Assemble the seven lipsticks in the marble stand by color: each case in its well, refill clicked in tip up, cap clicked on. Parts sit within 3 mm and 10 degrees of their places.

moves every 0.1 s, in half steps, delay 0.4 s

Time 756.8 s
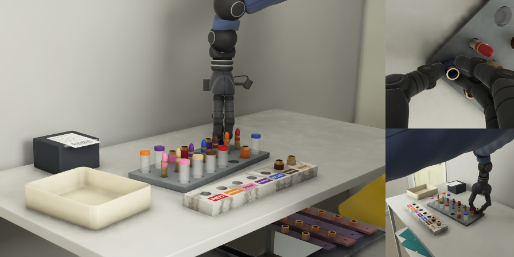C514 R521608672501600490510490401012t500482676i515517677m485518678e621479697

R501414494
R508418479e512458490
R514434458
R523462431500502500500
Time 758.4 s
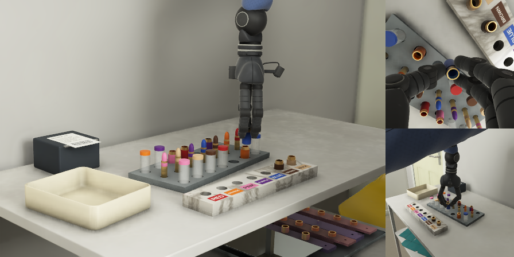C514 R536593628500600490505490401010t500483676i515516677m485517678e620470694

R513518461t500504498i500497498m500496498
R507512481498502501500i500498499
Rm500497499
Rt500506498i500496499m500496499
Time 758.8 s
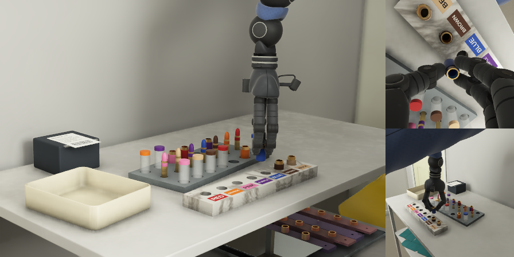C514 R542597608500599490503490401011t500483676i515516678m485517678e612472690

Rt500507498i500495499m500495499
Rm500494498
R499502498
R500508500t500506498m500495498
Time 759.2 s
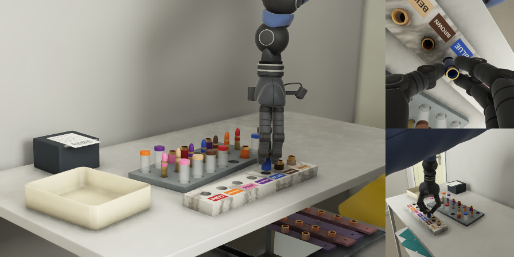C514 R544600603500599489502489401012t500482676i515516677m485517678e609474689

R502510499t500505498i500496498
R502510499i500497499m500496499
R501512497t500504499m500497499
R501516497t500503499i500498499
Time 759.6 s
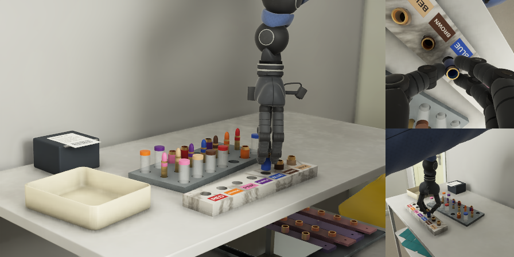C514 R544600603500599489502489401011t500482676i515516678m485517678e609474689

R501514497t500501500i500499500m500499500
R501510497t500499500i500501500m500501500
Rt500498500i500502500m500502500
R501500494t500496500i500503500m500503500
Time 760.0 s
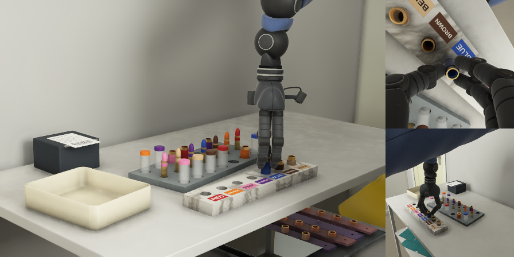C514 R544603603500599489502489401012t500482676i515516678m485517678e609476689

R502500492t500495500i500504500m500504500
R502500492t500491500i500508500m500507499
R500500493t500491500i500506500
R501496494t500492501m500503500
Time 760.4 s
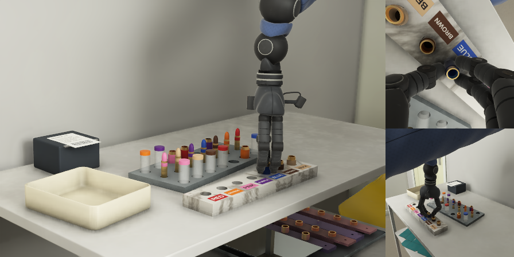C514 R544605603500599489502489401014t500481676i515517678m485518679e608478689

R500484500t500493501e506486499
R494468509t500495501e514476500
R481462533500502500500t500501500e524482508
R469466560502504499500t500503500
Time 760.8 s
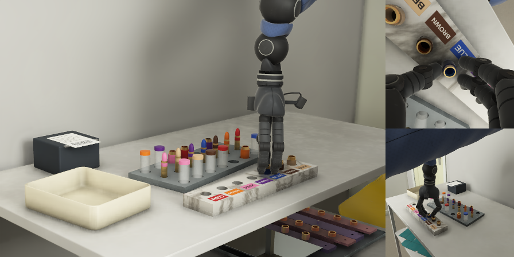C514 R544605602500599489502489401026t500476675i515524678m485524678e607478689

R459472582502506499500
R452476589503506501500t500503500i500496500m500496500
R451480592503506501500t500505500e524494511
R450480590504508500500t500501500i500501500m500499500e516490507
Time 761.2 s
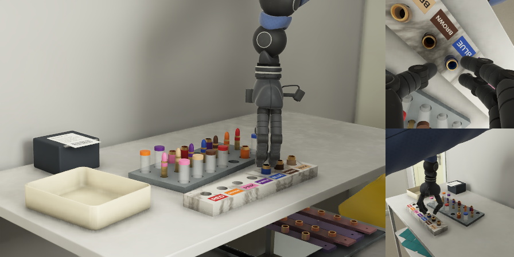C514 R542601605500599489502489401033t500469677i515525678m485525678e610474689

R452478589504508500500t500505499i500497499m500496499e508494502
R451478592506508501500t500502500i500499500m500499500e508496502
R451480592506506501500t500505499i500496499m500496499e506496501
R451480592506506501500t500509497i500493498m500493498e496498498
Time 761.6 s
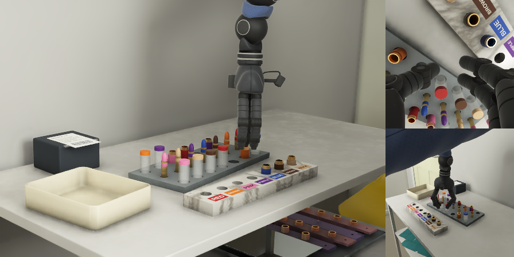C514 R533596624500599490497490401026t500474676i515523678m485523678e616473692

R454484585504506500500t500499501i500500501m500501501e490500495
R459490578504506500500m500503501e487504494
R470504557t500495502e486510497
R482514532e490512499
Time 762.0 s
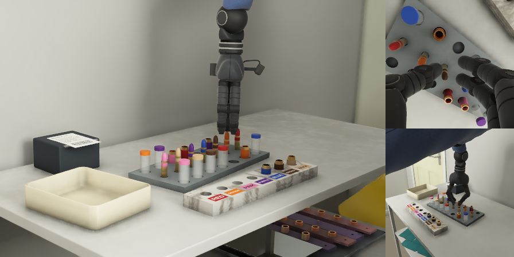C514 R522592644500600492492492401020t500478676i515521677m485520678e618471692

R493512511i500501500
hold
hold
R502496496501500502500
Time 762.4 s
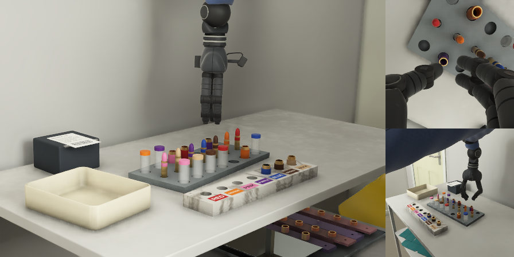C514 R514591661500600493488493401020t500478677i515520678m485521678e616471691

hold
R501500497
R501510497
R501522497
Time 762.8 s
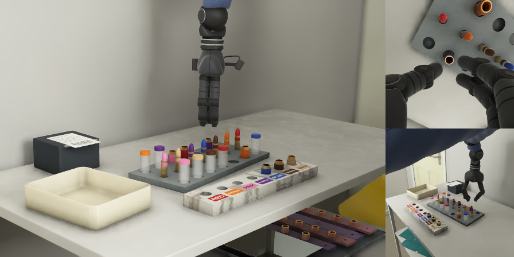C514 R513593663500600494488494401021t500477677i515521678m485521678e615472691

R501538497
R499548498
R501548497
R501540497
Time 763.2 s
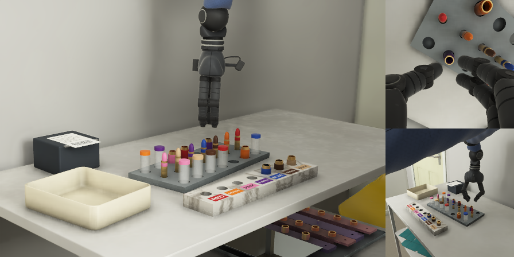C514 R513594662499600494488494401021t500477677i515521678m485521678e615472692

R502526496
R501514497e496510500
hold
hold
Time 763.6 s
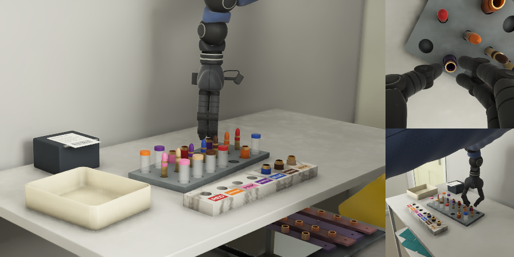C514 R513603663499600494488494401021t500477677i515521678m485521678e613478693

hold
Rt500505500i500495500m500495500
R502498499
Rt500503499i500497499m500497499
